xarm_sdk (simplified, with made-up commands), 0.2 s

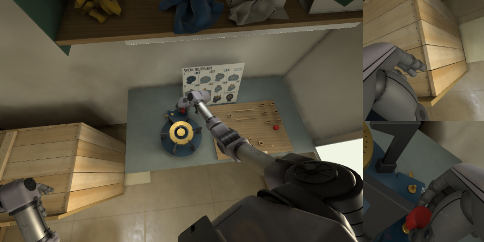R 557 -256 84, 4 0 -100, 65 76 3, 28, tips 15 24 124, 22 67 126, 5 66 124, -12 43 55, -28 41 50. L 410 524 292, -54 21 -81, -84 -13 52, 96, tips 15 12 123, 26 -105 124, 5 -106 125, -16 -106 122, -40 -102 103. Base. Camera 208 -29 943, 31 -19 -93, -53 -85 0
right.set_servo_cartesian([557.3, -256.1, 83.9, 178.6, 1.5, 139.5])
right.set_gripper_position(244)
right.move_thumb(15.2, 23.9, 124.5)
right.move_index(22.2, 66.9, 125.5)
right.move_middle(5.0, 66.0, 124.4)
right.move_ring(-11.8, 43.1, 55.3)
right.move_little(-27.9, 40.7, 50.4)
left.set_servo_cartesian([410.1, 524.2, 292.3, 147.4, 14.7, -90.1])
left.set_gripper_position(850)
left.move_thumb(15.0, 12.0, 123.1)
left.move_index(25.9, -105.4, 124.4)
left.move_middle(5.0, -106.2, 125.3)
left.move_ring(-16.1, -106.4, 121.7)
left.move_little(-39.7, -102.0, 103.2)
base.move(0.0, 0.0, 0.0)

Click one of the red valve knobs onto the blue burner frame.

right.set_servo_cartesian([557.8, -256.6, 74.9, 178.6, 1.8, 139.5])
right.set_gripper_position(112)
right.move_thumb(17.6, 44.8, 118.9)
right.move_index(21.3, 54.6, 122.2)
right.move_middle(5.0, 58.2, 121.6)
right.move_ring(-11.7, 43.1, 55.2)
right.move_little(-27.7, 40.8, 50.3)
left.set_servo_cartesian([410.3, 524.0, 292.3, 147.4, 14.6, -90.1])
base.move(-0.1, 0.0, 0.0)
